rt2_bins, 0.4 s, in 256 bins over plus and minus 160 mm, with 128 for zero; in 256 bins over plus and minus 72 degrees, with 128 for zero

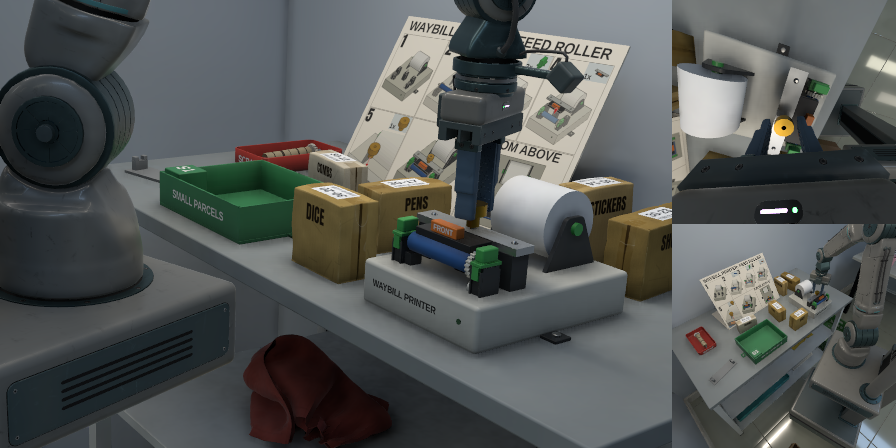R 361 -287 125, 0 0 -100, -100 -9 0, 37. Base. Camera -580 -784 399, 78 56 -28, 59 -80 5

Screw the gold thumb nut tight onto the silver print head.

0 128 128 128 128 128 143 255 128 128 128
